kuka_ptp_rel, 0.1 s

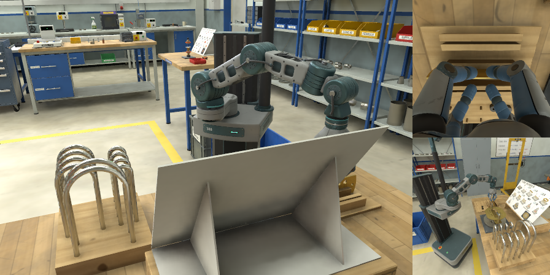R joints -4 -61 54 54 1 72 156, 451 474 78, 0 -1 -100, -5 -100 1, 29, tips 0 -23 157, 25 0 157, 0 25 157, -25 0 157. Torso joints 574. Base. Camera 1393 470 561, -86 -35 -37, -37 93 -2

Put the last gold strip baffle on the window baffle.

PTP_REL {A1 -0.03, A2 0.13, A3 0.67, A4 0.18, A5 -0.03, A6 -0.84, A7 -0.07}
GRIP(20.6)
SET_thumb({thumb_x 0.0, thumb_y 1.8, thumb_z 0.0})
SET_index({index_x -1.3, index_y 0.0, index_z 0.0})
SET_middle({middle_x 0.0, middle_y -1.3, middle_z 0.0})
SET_ring({ring_x 1.5, ring_y 0.0, ring_z 0.0})
